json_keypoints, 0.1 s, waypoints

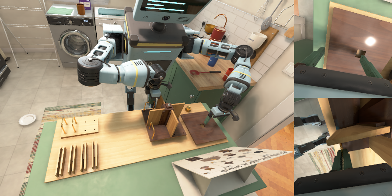R 340 -62 147, -1 0 -100, 100 0 -1, 5. L 497 329 72, 0 0 -100, -1 -100 0, 104. Base. Camera 880 -309 749, -66 27 -70, 25 96 13
{"right": {"points": [340.5, -61.4, 266.8, 327.5, -61.9, 146.8, 352.1, -61.9, 146.7]}, "left": {"points": [496.5, 328.8, 191.7, 496.2, 266.7, 71.8, 496.9, 390.5, 71.6]}, "base": [0.0, 0.0, 0.000]}

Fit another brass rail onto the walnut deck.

{"right": {"points": [340.3, -61.2, 260.8, 329.9, -62.0, 140.9, 349.9, -61.8, 140.8]}, "left": {"points": [496.8, 329.3, 192.2, 496.5, 267.2, 72.3, 497.2, 391.1, 72.1]}, "base": [0.3, 0.5, 0.000]}
